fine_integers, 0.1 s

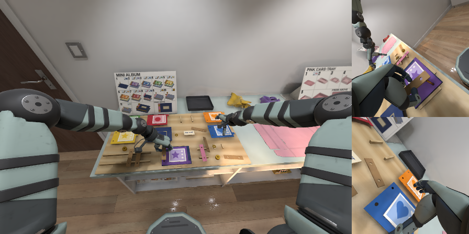R 585 -302 66, 2 1 -100, 100 1 2, 81, tips 13 -24 96, 18 102 96, 3 102 97, -11 103 94. L 440 36 67, -7 1 -100, 0 100 1, 10, tips 14 -23 91, 15 -53 92, 5 -38 53, -8 -35 47. Base. Camera 136 -6 616, 70 -4 -71, -6 -100 0
58547,-30152,6643,21978,22285,371,8060,1273,-2383,9569,1791,10186,9614,320,10249,9691,-1078,10268,9411,43953,3575,6691,45,-30711,-120,967,1406,-2313,9085,1517,-5302,9206,535,-3776,5281,-839,-3546,4660,0,0,0

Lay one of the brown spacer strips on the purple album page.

58550,-30103,5350,21978,22284,368,8060,1279,-2393,9565,1786,10191,9609,322,10253,9684,-1073,10272,9405,43823,3730,6638,177,-30440,-149,0,1389,-2697,8874,1608,-4765,8949,535,-3779,5272,-837,-3550,4652,-10,14,2
